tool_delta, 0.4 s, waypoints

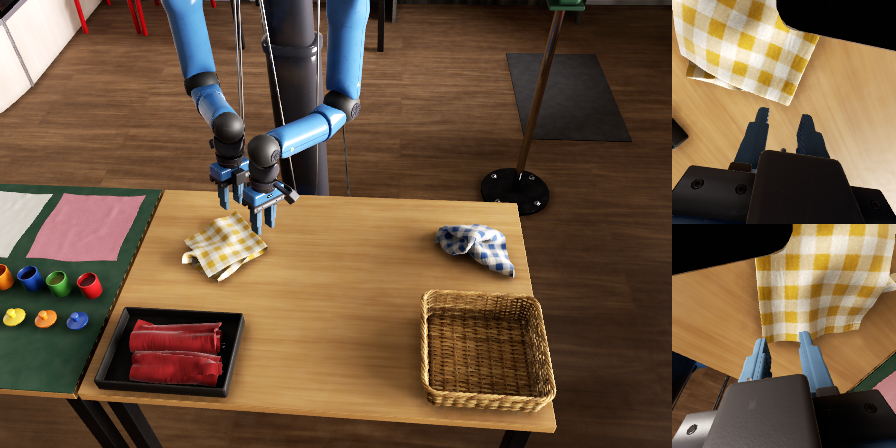R -315 1067 1133, -12 99 -12, -69 -17 -70, 33. L -222 1068 1041, -12 99 -12, 69 17 70, 33. Base. Camera 1156, -2 72 70, 100 3 0

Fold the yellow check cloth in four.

R514530495504504473505 L486503485496496473505 B500500500
